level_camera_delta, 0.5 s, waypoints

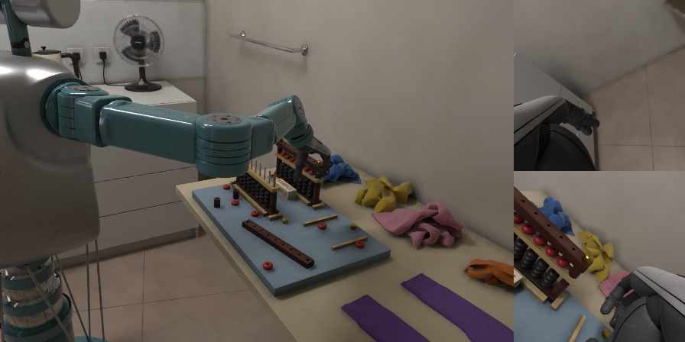R 159 440 950, -1 100 0, 88 0 48, 21, tips 17 22 107, 17 72 108, 7 44 74. L -641 561 1307, -8 99 -11, -60 -14 -79, 96, tips 15 12 123, 21 -106 124, 4 -106 125. Base. Camera 1385, 2 40 92, 100 -4 0

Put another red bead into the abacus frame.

R536586464500501499499t500500500i500500500m500500499 L500500500 B500500500
